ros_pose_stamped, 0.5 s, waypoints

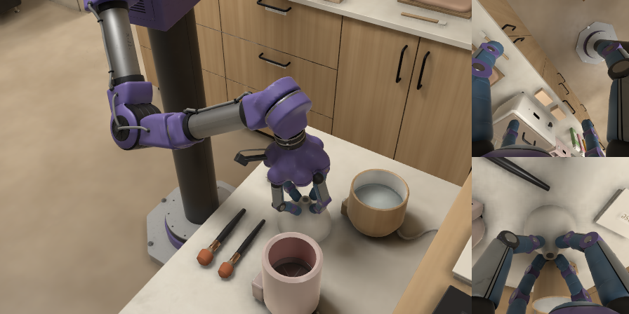R 608 -442 76, 17 7 -98, 39 91 13, 31, tips 0 -26 178, 26 0 178, 0 25 178, -25 0 178. L 444 406 319, 0 0 -100, 0 -100 0, 195, tips 0 110 179, 110 0 179, 0 -110 179, -110 0 179. Camera 846 -1132 916, -36 62 -69, 89 45 -6
right_pose: {position: {x: 0.6081, y: -0.4420, z: 0.0761}, orientation: {x: 0.202, y: 0.975, z: 0.051, w: 0.076}}
right_gripper: {position: 0.0313}
right_thumb: {thumb_x: 0.0000, thumb_y: -0.0263, thumb_z: 0.1785}
right_index: {index_x: 0.0255, index_y: -0.0001, index_z: 0.1782}
right_middle: {middle_x: -0.0003, middle_y: 0.0246, middle_z: 0.1779}
right_ring: {ring_x: -0.0247, ring_y: 0.0002, ring_z: 0.1781}
left_pose: {position: {x: 0.4441, y: 0.4056, z: 0.3194}, orientation: {x: -1.000, y: 0.000, z: 0.000, w: 0.000}}
left_gripper: {position: 0.1954}
left_thumb: {thumb_x: 0.0000, thumb_y: 0.1098, thumb_z: 0.1788}
left_index: {index_x: 0.1099, index_y: 0.0000, index_z: 0.1788}
left_middle: {middle_x: 0.0000, middle_y: -0.1099, middle_z: 0.1788}
left_ring: {ring_x: -0.1099, ring_y: 0.0000, ring_z: 0.1788}

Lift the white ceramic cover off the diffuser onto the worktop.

right_pose: {position: {x: 0.5938, y: -0.4394, z: 0.1348}, orientation: {x: 0.201, y: 0.973, z: 0.053, w: 0.098}}
right_gripper: {position: 0.0799}
right_thumb: {thumb_x: 0.0000, thumb_y: -0.0494, thumb_z: 0.1781}
right_index: {index_x: 0.0502, index_y: -0.0001, index_z: 0.1786}
right_middle: {middle_x: -0.0003, middle_y: 0.0502, middle_z: 0.1783}
right_ring: {ring_x: -0.0487, ring_y: 0.0002, ring_z: 0.1781}
left_pose: {position: {x: 0.4440, y: 0.4056, z: 0.3194}, orientation: {x: -1.000, y: 0.000, z: 0.000, w: 0.000}}
